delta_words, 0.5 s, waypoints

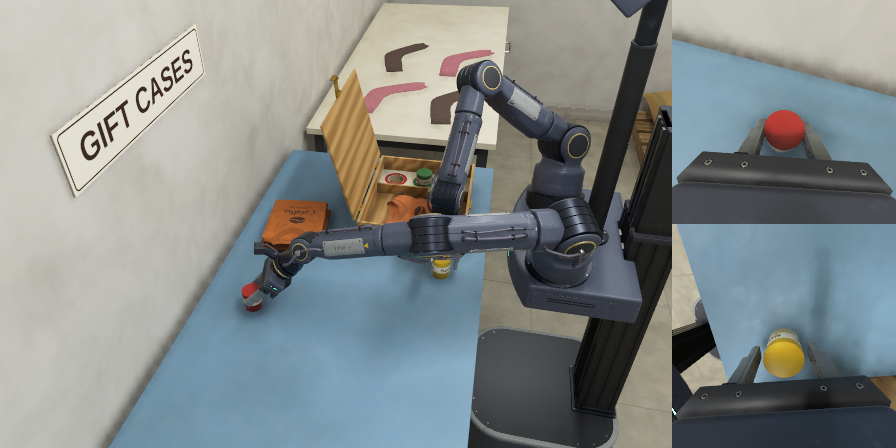R 239 1072 1200, 0 100 -1, -97 0 25, 67. L -272 1069 1100, -71 71 4, 5 0 100, 49. Base. Camera 1113, -3 61 79, 100 5 0

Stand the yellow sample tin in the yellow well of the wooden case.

R down 1 tipaway 0 close 10 L right 0 close 5
